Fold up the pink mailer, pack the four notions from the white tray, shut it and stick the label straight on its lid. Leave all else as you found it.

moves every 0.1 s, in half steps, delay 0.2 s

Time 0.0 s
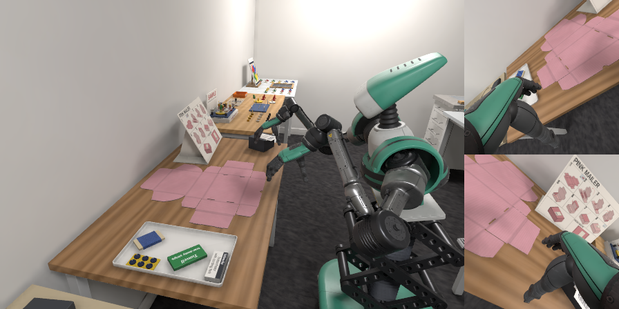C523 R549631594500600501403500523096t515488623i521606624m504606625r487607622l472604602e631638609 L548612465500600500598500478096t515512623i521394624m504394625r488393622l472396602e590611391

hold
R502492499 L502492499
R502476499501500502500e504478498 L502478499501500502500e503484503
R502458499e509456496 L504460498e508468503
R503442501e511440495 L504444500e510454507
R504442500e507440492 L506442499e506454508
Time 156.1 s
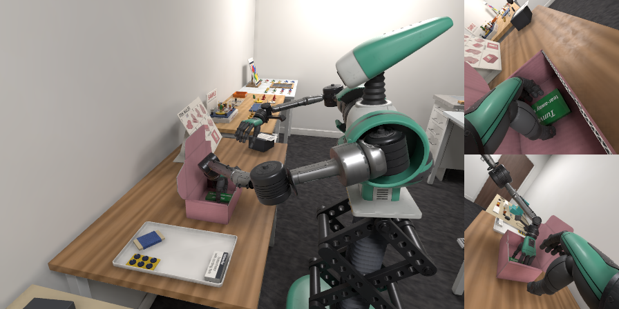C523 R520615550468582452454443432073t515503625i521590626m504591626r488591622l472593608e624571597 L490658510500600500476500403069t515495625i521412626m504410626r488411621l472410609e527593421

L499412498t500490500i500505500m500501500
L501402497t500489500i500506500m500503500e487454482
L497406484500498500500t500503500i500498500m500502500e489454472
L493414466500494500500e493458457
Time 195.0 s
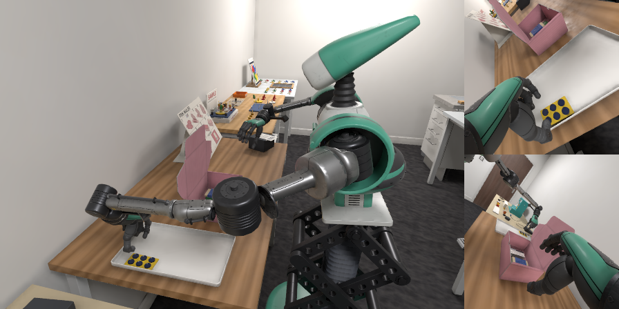C523 R522615549468582453454443433073t515503625i521590626m504591626r488591622l472593608e625567582 L434644416497600490473490404034t515486613i515419615m506456572r490459564l479461558e504583378

L502546495e498506510
L500530500e498506510
L500512500e501502502
hold
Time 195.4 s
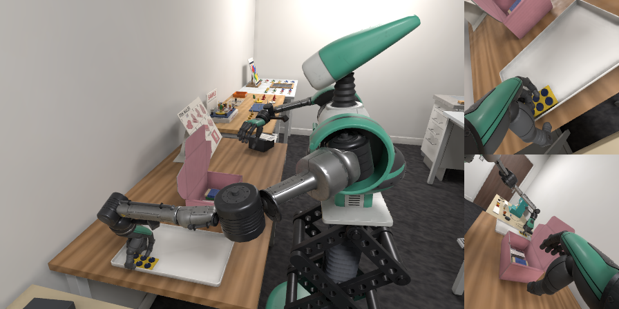C523 R522615549468582453454443433073t515503625i521590626m504591626r488591622l472593608e625567582 L435656412493597475474474407037t515489613i515417614m506456574r490460566l479461560e505585378

hold
hold
L500502500
L500506500
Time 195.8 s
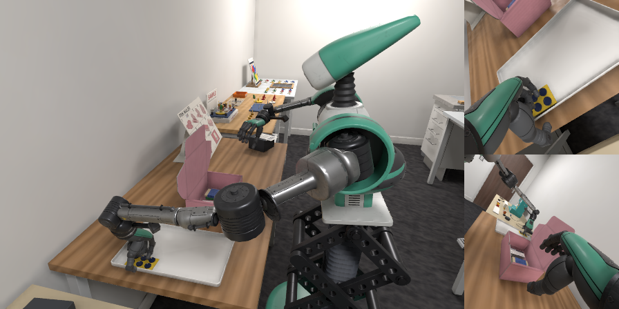C523 R523615549468582453454443433073t515503625i521590626m504591626r488591622l472593608e625567582 L435657412493597475474474407037t515489613i515417614m506456574r490460566l479461560e505586377

hold
Li500499501
L503504501
L505502506i500498502
L510502513
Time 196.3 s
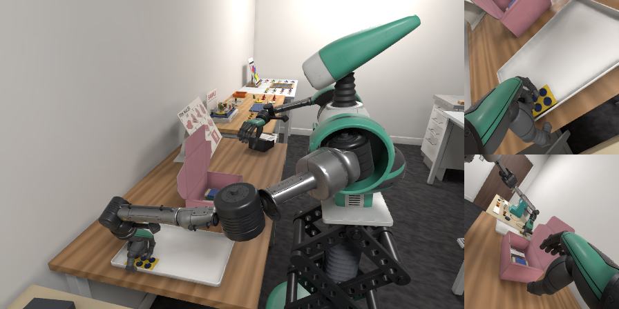C523 R523615549468582453454443433073t515503625i521590626m504591626r488591622l472593608e625567582 L435657412493597476474475407037t515489613i515419614m506456574r490460566l479461560e505586378

L512504516i500496501
L513504518
L514504520i500495501
L514502520i500495501
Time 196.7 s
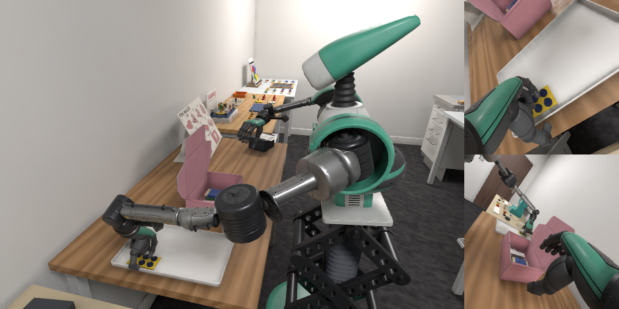C523 R523615549468582453454443433073t515503625i521590626m504591626r488591622l472593608e625567582 L437657414493597476474475407036t515489613i515420614m506456574r490460566l479461560e506586376

L513502518i500495501
L512504516i500495501
L512504516
L512504516i500495500
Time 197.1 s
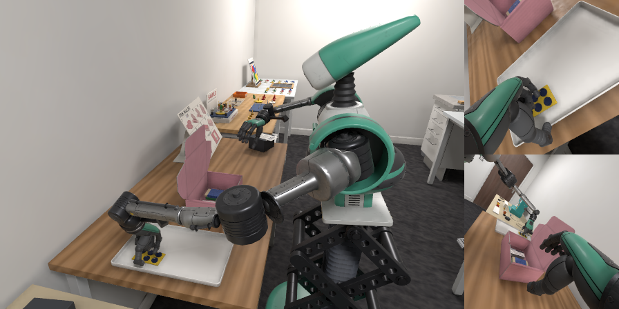C523 R523615549468582453454443433073t515503625i521590626m504591626r488591622l472593608e625567582 L439657418493597476474475407037t515489613i515418615m506456574r490460566l479461560e506586375

L508504512
hold
hold
hold
